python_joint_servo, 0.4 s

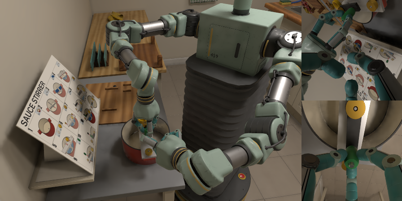R joints 96 22 -102 94 -114 96 106, 510 -74 176, 0 -1 -100, -45 89 -1, 17, tips 0 -17 146, 14 9 146, -15 8 146. L joints 67 13 -32 50 145 -126 -46, 588 33 256, -28 -84 -47, 39 35 -85, 10, tips 0 0 147, 16 -10 108, -16 -10 108. Torso joints 403. Base. Camera 926 350 788, -57 -54 -62, -67 74 -3
right.servo_j([1.682, 0.378, -1.777, 1.649, -1.997, 1.681, 1.846])
right.gripper.move(0.017)
right.move_thumb(0.000, -0.017, 0.146)
right.move_index(0.014, 0.009, 0.146)
right.move_middle(-0.015, 0.008, 0.146)
left.servo_j([1.165, 0.232, -0.564, 0.867, 2.531, -2.199, -0.812])
left.gripper.move(0.010)
left.move_thumb(0.000, 0.000, 0.147)
left.move_index(0.016, -0.010, 0.108)
left.move_middle(-0.016, -0.010, 0.108)
torso.move(0.403)
base.move(0.000, 0.000, 0.000)

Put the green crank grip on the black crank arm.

right.servo_j([1.665, 0.377, -1.781, 1.649, -2.009, 1.668, 1.855])
right.gripper.move(0.003)
right.move_thumb(0.000, -0.005, 0.141)
right.move_index(0.000, 0.001, 0.139)
right.move_middle(0.001, -0.001, 0.137)
left.servo_j([1.165, 0.231, -0.564, 0.866, 2.530, -2.199, -0.812])
left.move_thumb(0.000, 0.000, 0.146)
